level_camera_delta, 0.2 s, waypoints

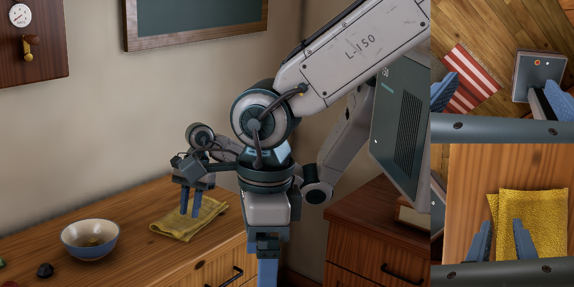R -61 664 1250, -12 97 -22, -86 0 50, 26. L 62 379 560, 0 100 0, -4 0 100, 110. Camera 730, 0 35 94, 100 -1 0

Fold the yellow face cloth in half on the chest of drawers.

R491526509505500498500 L501500500500500500500
